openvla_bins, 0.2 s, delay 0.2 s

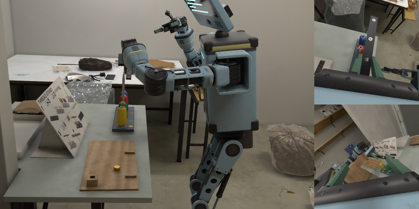R 39 -455 1948, -53 38 -76, -76 18 62, 110. L -151 -180 1765, -8 51 86, 100 3 7, 25. Base. Camera 724, 5 -94 -33

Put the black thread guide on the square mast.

128 128 128 128 128 128 255 117 127 139 127 128 128 0 128 128 128
